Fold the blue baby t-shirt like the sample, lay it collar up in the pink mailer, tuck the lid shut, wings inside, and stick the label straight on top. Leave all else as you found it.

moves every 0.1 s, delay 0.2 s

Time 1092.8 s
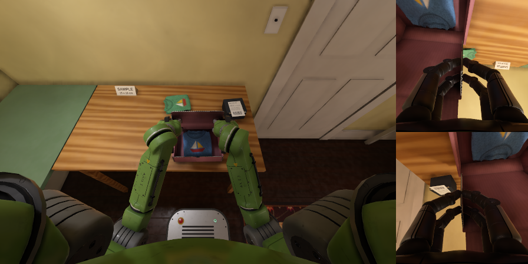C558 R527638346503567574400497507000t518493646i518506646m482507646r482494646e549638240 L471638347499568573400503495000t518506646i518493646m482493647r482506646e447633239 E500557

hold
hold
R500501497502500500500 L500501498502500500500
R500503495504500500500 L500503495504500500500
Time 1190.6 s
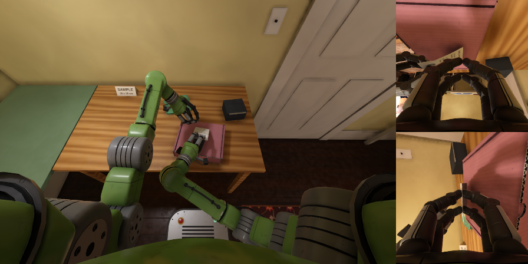C558 R502656339541533585490594468000t519495646i518506646m482505646r482495645e541646246 L495650363557582490518500598000t518507647i518493647m482491647r482508647e453597292 E500557

Lt500481489i500529482m500526483r500473483
R500500499 Lt500477486i500534477m500531479r500469478
Lt500485491i500524485m500521487r500479487
R500501499 Lt500492496i500514493m500511495r500488494
R501502499 Lt500500499i500503498m500501499r500499499
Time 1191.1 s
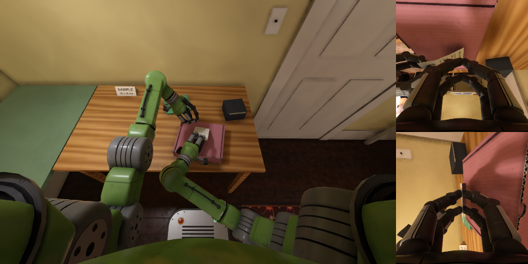C558 R502656339541534585490594468000t519495646i518506646m482505646r482495645e542646246 L495650363557582490518500598000t518505645i518495646m482495645r482505645e453597292 E500557

R501503499 Lt500501500i500501499m500499500r500501500
R501503499 Lt500500499
R500503499
R500503499
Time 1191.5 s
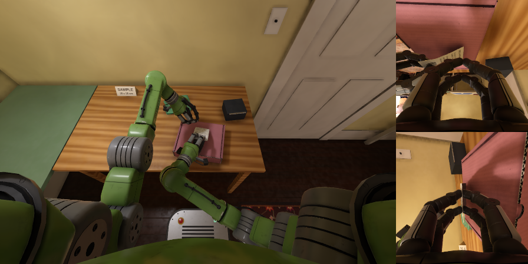C558 R502657339541534585490594468000t519495646i518506646m482505646r482495645e542646246 L495650363557582490518500598000t518508645i518494646m482492645r482507645e453597292 E500557

R500503499 Lr500498499
Lm500502499
hold
Li500503499
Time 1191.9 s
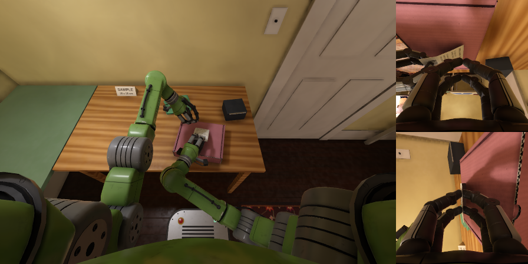C558 R502659339541534585490594468000t519495646i518506646m482505646r482495645e542646246 L495650363557582490518500598000t518508645i518494646m482493645r482507645e453597292 E500557

Lr500498499
hold
Lt500498500m500502500
Lr500497500
Lm500503500
R500500499499500500500 L502500498m500503499r500497499
R500501499498500500500 L503501497500500499500t500498499e500505500
R500501499497500501500e499502501 L504502497e501509500
R500501498497500501500e499498501 L504502497500500499500r500497499e501509500
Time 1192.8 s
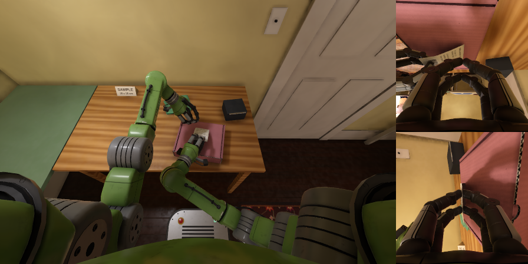C558 R502658339541535584490593466000t519495646i518506646m482505646r482495645e542645246 L495650363557581490517500598000t518508646i518494646m482493646r482506646e453597292 E500557

R500501498497500501500e499497501 L505502496e501507500
R501502498497500501500e499499501 L505503496500500499500t500498499e501507499
R501502498497500500500 L505502496e501506500
R500501498497500500500 L505501496500500499500i500504499m500503499e501505500
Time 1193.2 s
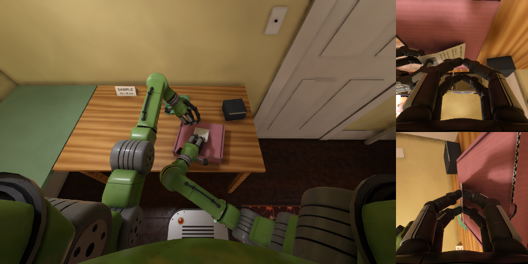C558 R502660339540540582489591461000t519495646i518506646m482505646r482495645e541645247 L497652361558581490517500598000t518508646i518494646m482493646r482506646e453601291 E500557

R500501499497500501500 L505502496e501504500
R500501499497500501500 L505503496499500498500e501503500
R500502498497500500500 L505502496e501502500
R500502498498500500500 L505502497e501502499
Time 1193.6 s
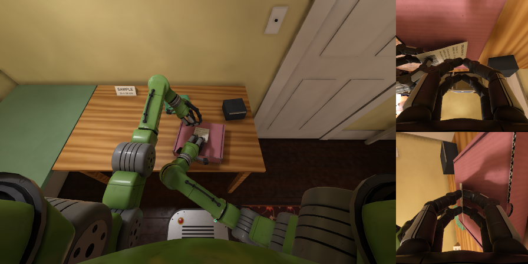C558 R502660338540544581488590457000t519495646i518506646m482505646r482495645e541645247 L499653360560580489518500598000t518508646i518495646m482493646r482506646e454603290 E500557

R501501499498500501500 L504501497
R501500499t500516491m500475483r500513495 L502500498500500499500
L501500499
Lr500496499
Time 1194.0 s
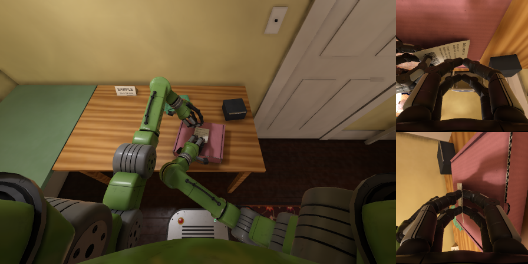C558 R502661338539546579487588455000t519495646i518506646m482505646r482494645e541645247 L501654360561579489518500598000t518508646i518495646m482493646r482506646e454604290 E500557

hold
hold
L502499499
Rm500476484r500515493 L504501498
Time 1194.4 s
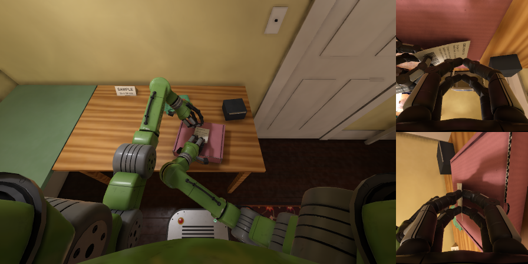C558 R502661338539546579487588455000t519495646i518505646m482504645r482494646e541645247 L501654360561579489518500598000t518508646i518495646m482493646r482506646e454604290 E500557

L506502498
L507504498
L507504498
L507504498
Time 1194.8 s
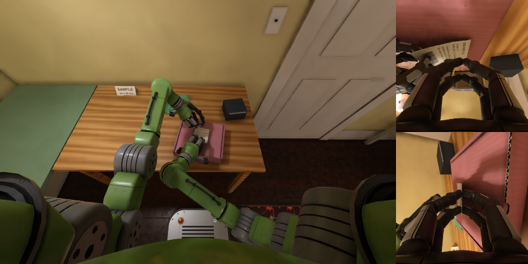C558 R502661338539546579487588455000t519495646i518505646m482504645r482493646e541645247 L503655359561579489518500598000t518508646i518495646m482493646r482506646e455605290 E500557

L506505498
L505505498
L505505498
Rm500477485 L505506499
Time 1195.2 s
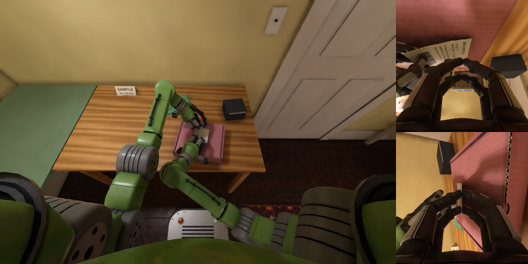C558 R502661338539546579487588455000t519495646i518505646m482504645r482493646e541645247 L505657359561579489518500598000t518508646i518495646m482493646r482506646e456606289 E500557

L504506499
L503506498
L503506498
L502507499
